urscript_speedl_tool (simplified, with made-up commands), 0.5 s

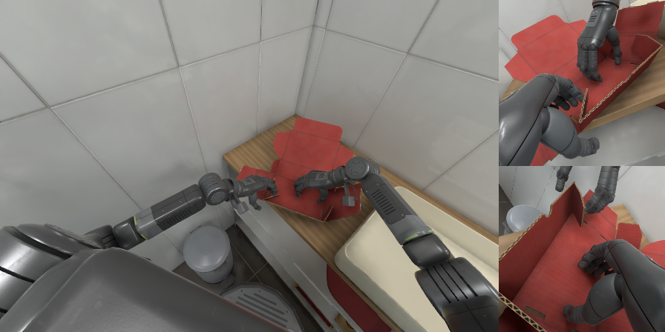R 220 632 375, 0 100 1, -92 0 39, 60, tips 15 7 124, 21 83 125, 4 83 125, -13 85 122, -27 87 110. L 59 607 348, 40 92 -4, -71 28 -65, 60, tips 15 -10 124, 21 -84 125, 4 -84 125, -12 -85 122, -27 -87 109. Base. Head 22 50. Camera 1449, 0 77 64, 100 0 0

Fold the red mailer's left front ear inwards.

right: speedl(in_tool([0.000, -0.001, 0.000, 0.00, 0.00, 0.00]), a=5)
right: rq_move(96)
right: set_thumb([0.000, 0.000, 0.000])
right: set_index([0.000, 0.000, 0.000])
right: set_middle([0.000, 0.000, 0.000])
right: set_ring([0.000, 0.000, 0.000])
right: set_little([0.000, 0.000, 0.000])
left: speedl(in_tool([-0.060, 0.010, -0.046, 0.03, -0.03, -0.08]), a=5)
left: rq_move(94)
left: set_thumb([0.000, 0.000, 0.000])
left: set_index([0.002, 0.000, 0.000])
left: set_middle([0.000, 0.000, 0.000])
left: set_ring([0.000, 0.000, 0.000])
left: set_little([0.000, 0.000, 0.000])
set_base([0.000, 0.000, 0.000])
set_head([0.00, 0.00])
